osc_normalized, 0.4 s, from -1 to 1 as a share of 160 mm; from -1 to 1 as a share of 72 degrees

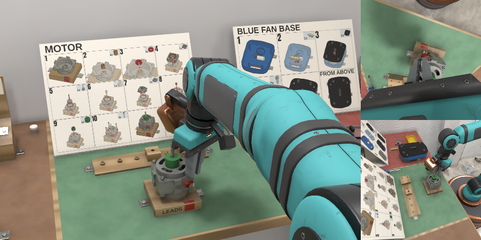R 473 -124 104, 12 4 -99, -32 95 0, 8. Camera -180 280 655, 76 -43 -49, -48 -88 2

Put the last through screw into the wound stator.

[0.009, -0.001, -0.003, 0.000, 0.000, 0.000, 1.00]
